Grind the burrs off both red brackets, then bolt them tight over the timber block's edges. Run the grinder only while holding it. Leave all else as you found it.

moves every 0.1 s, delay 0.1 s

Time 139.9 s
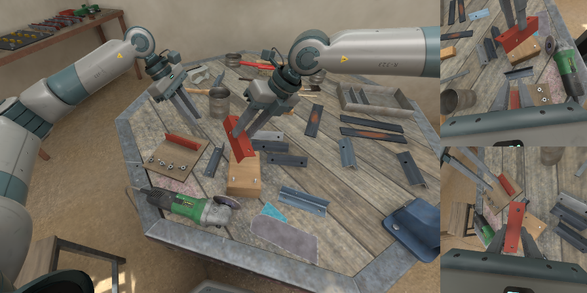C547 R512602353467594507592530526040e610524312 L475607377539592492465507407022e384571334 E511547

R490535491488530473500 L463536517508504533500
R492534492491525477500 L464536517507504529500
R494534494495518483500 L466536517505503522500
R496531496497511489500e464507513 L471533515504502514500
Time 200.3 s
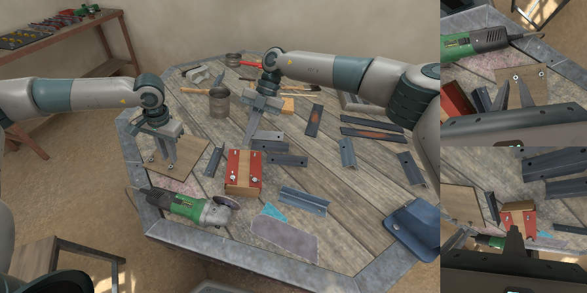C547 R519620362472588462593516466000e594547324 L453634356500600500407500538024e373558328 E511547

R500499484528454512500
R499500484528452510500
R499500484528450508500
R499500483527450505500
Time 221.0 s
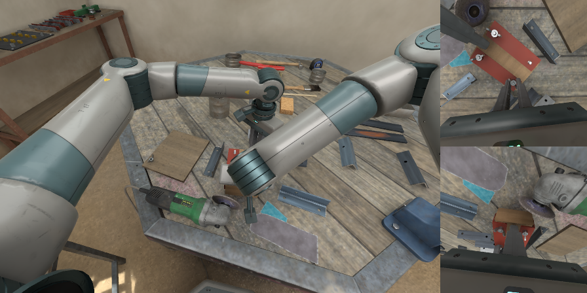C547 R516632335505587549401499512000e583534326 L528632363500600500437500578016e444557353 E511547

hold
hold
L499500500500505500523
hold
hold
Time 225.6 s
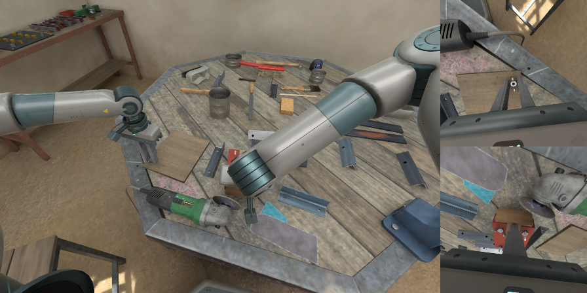C547 R516633335505587549401499512000e584534326 L433646365500600500405500531023e364561319 E511547

hold
hold
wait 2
L502491500
L504481500
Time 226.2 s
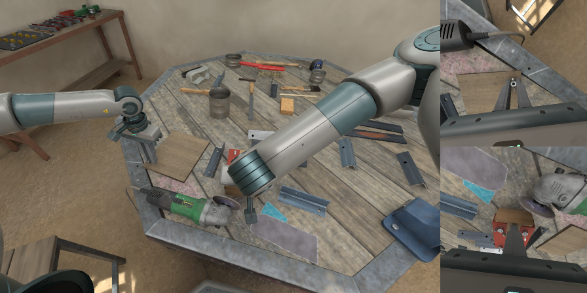C547 R516633335505587549401499512000e584534326 L433645365500600500405500531015e364561319 E511547

L510464500
L518451500500498500500e507479509
L530446500500492500500
L543448500500484500500
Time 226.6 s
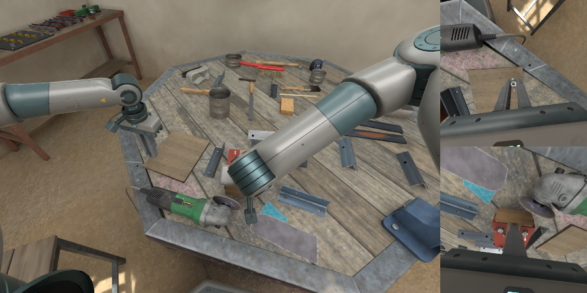C547 R516633335506587549401499512000e584534326 L437632366500600500404500528015e366555322 E511547

L558461500500470500500
L571475500500458500500
L579486500499449500500e562493544
L583491500500445500500e568495543
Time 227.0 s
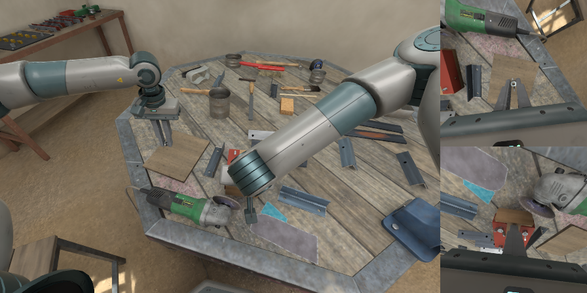C547 R516633335505587549401499512000e584534326 L458622366500600500401500489015e380551334 E511547

L584493500500442500500e570496539
L584494500501442499500e572496534
L583496500501443499500
L579499500501447499500
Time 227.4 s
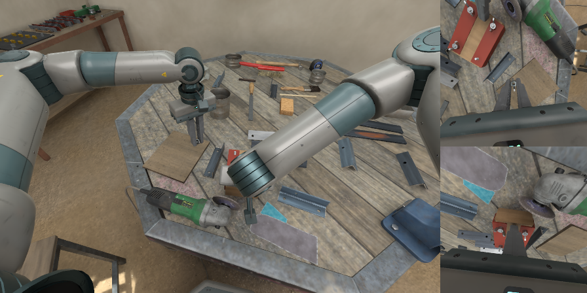C547 R516633335505587549401499512000e583534326 L485620367499600500427499431015e403549346 E511547

L569504500500458499500
L556510500500469499500
L538514499500482499500
L523515500
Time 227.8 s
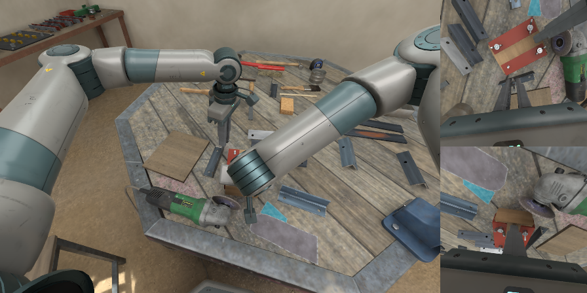C547 R516633335505587549401499512000e583534326 L504622367500600499460499408015e421551351 E511547

L511513500
L505510499
hold
L500502500501500500500
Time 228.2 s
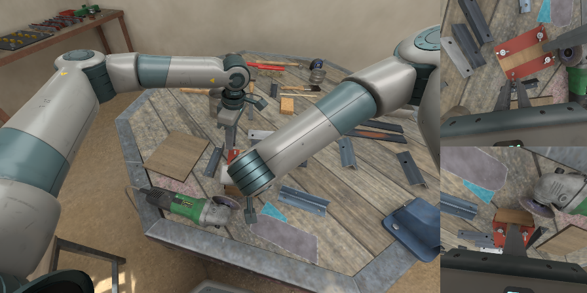C547 R516633335505587549401499512000e583534326 L507626367500600499462500407015e424553351 E511547

L500500500
hold
hold
L502500498
L505501497
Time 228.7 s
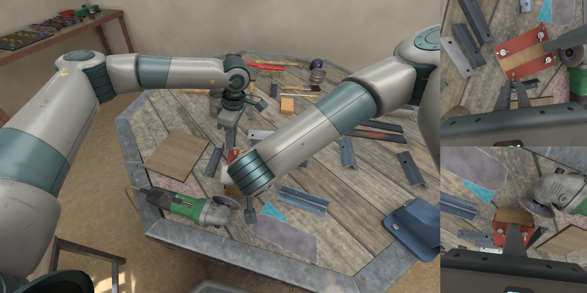C547 R516633335505587549401499512000e583534326 L507626367500600500462500407015e424553351 E511547

L508502496
L510503495
L510504495
L509505495
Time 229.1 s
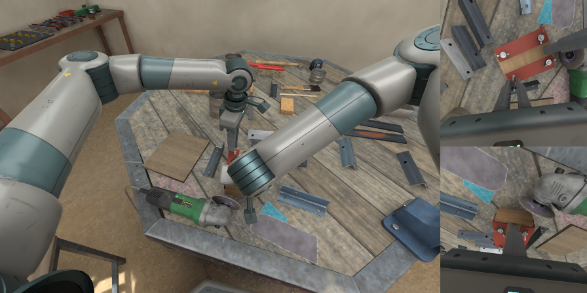C547 R516633335505587549401499512000e583534326 L509627366500600500462500407015e426554352 E511547

L506505497
L503505498
L501506499
L500507499
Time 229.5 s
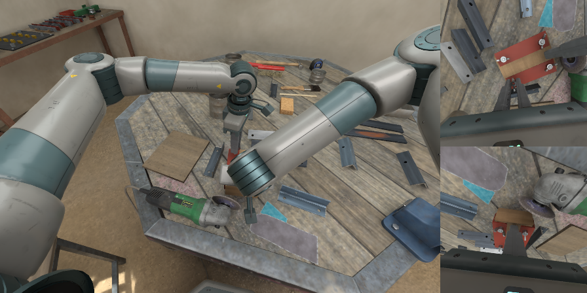C547 R516633335505587549401499512000e583534326 L511629365500600500462500407015e428555352 E511547

L500507500
L500505500
L500504500
hold
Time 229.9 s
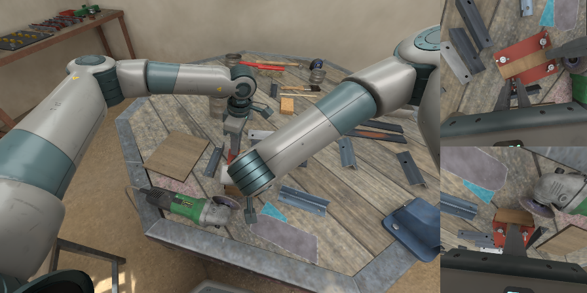C547 R516633335505587549401499512000e583534326 L511631365500600500462500407015e428556352 E511547

hold
hold
L500499499500500500513
hold
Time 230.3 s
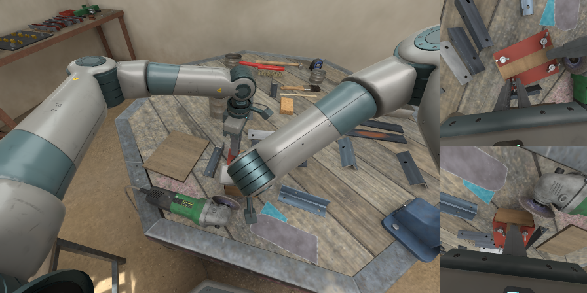C547 R516633335505587549401499512000e583534326 L511631365500600500462500407019e428556352 E511547

hold
hold
L501499500500500500508
L501497501
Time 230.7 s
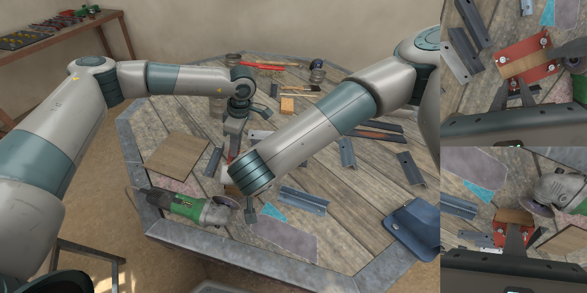C547 R516633335505587549401499512000e583534326 L511631365500600500462500407036e428556352 E511547

L501495503500500500504
L501493504
L500493506
L491495508
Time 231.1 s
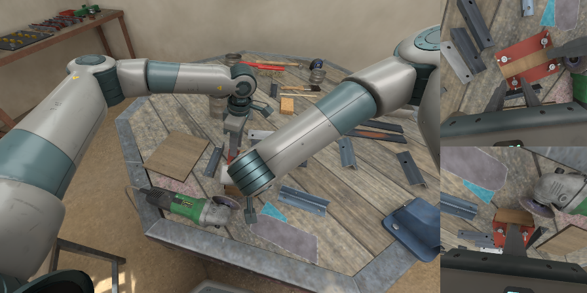C547 R516633335505587549401499512000e583534326 L512629366500600500462500407040e428555352 E511547

L483497511
L484499518
L492499524
L506500525
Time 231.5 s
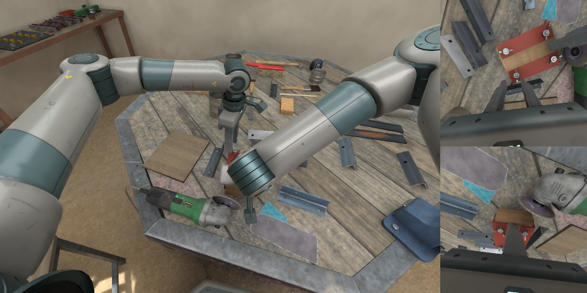C547 R516633335505587549401499512000e583534326 L507629371500600500462500407040e425555352 E511547

L517500521
L526500511
L530500499
L531500488
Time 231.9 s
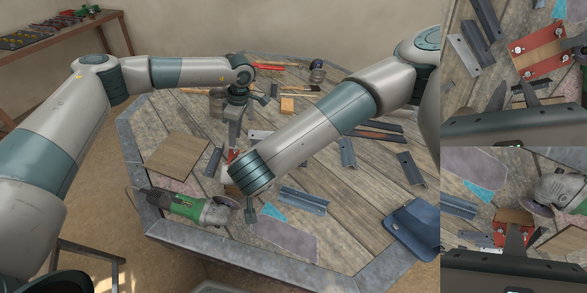C547 R516633335505587549401499512000e583534326 L513629376500600500462499407040e432555352 E511547

L528499481
L517499475
L503499472e498498500
L488500476e484498499
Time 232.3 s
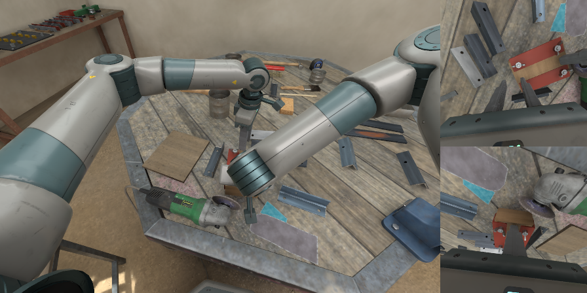C547 R516633335505587549401499512000e583534326 L520629370500600500462500407039e437555353 E511547

L477500483e478498499
L471500493
L468501504
L472500514
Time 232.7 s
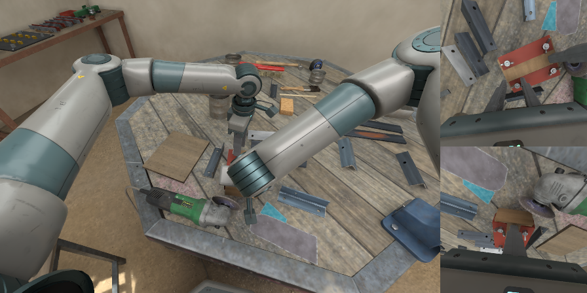C547 R516633335505587549401499512000e583534326 L512629366501600501462501407040e428555352 E511547

L477500522
L491499526
L504500527
L517500520
